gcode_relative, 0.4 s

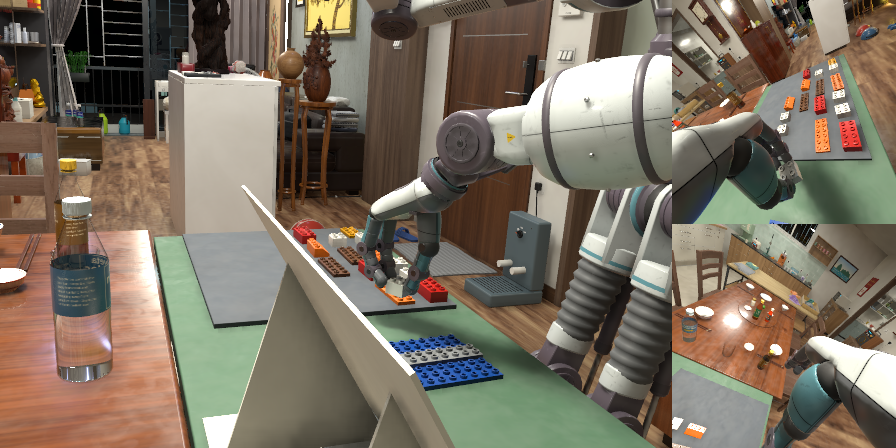R 639 -187 513, 0 0 -100, 100 0 0, 119, tips 21 -14 152, 30 130 154, 6 130 155. L 504 195 82, 1 -1 -100, -62 79 -2, 25, tips 21 -36 153, 34 -81 154, 9 -81 154. Camera 779 1088 398, -19 -95 -25, -98 18 5

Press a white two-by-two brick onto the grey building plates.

T1 G91 G1 X0.1 Y0.0 Z0.0
T2 G91 G1 X-21.8 Y56.7 Z-1.9 A-0.1 B0.1 C23.9 S10.2
